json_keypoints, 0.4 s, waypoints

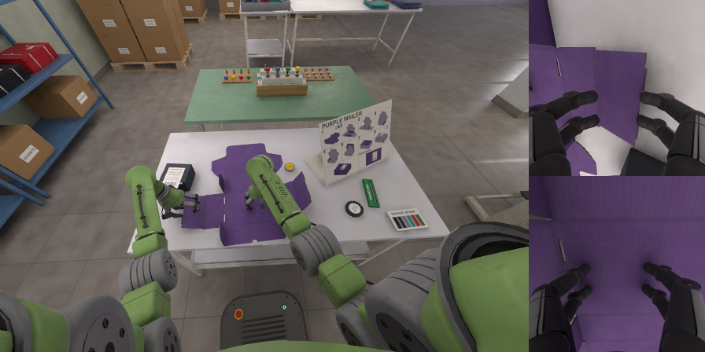R 513 -43 17, 1 0 -100, -1 100 0, 75, tips 19 -46 147, 18 45 146, -18 46 146, -18 -47 146. L 508 258 35, 1 -33 -95, 0 95 -33, 52, tips 18 36 132, 18 -32 131, -18 -32 130, -18 35 131. Base. Head -7 53. Camera 102 -8 766, 60 -7 -80, -12 -99 0
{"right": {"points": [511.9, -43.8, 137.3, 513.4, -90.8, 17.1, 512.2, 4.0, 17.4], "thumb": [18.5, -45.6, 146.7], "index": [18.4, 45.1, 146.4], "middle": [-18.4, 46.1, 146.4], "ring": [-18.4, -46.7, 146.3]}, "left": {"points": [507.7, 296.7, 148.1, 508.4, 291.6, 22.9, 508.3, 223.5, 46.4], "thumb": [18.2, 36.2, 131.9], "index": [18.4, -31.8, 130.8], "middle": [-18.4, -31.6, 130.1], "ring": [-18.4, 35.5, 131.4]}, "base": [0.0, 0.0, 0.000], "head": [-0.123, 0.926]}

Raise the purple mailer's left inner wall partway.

{"right": {"points": [509.9, -41.9, 123.8, 510.0, -95.6, 4.0, 509.6, 11.2, 3.7], "thumb": [18.4, -45.8, 146.9], "index": [18.4, 56.2, 147.4], "middle": [-18.4, 46.5, 146.4], "ring": [-18.4, -37.8, 147.3]}, "left": {"points": [508.9, 307.8, 166.5, 509.5, 261.4, 51.5, 509.4, 210.9, 89.1], "thumb": [18.9, 26.7, 129.1], "index": [18.4, -32.1, 130.3], "middle": [-18.4, -31.8, 130.2], "ring": [-18.4, 28.0, 129.2]}}
